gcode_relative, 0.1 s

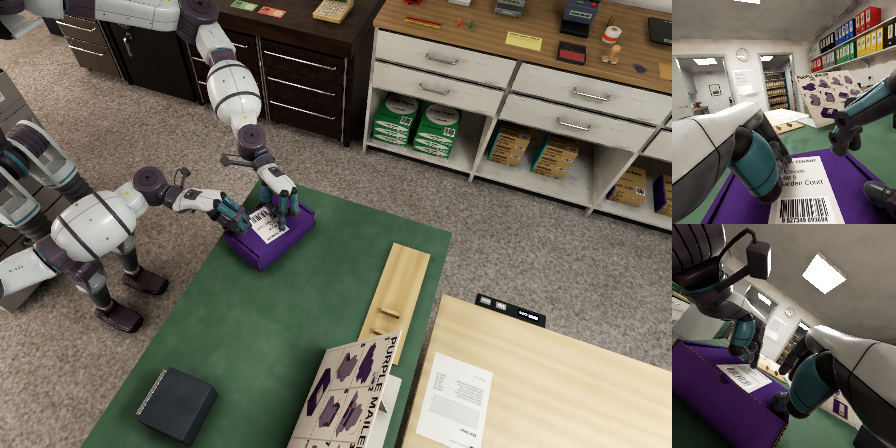R 718 13 938, 72 -4 -69, 69 -4 72, 31, tips 22 33 153, 30 84 155, 5 84 155. L 817 75 918, 31 -55 -78, -87 17 -47, 0, tips 30 -54 100, 26 -58 153, 8 -54 93. Base. Camera 1176 -538 1879, -19 56 -81, 94 35 3

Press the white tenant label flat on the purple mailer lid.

T1 G91 G1 X0.0 Y0.0 Z0.0 A0.0 B0.0 C0.0 S49.0
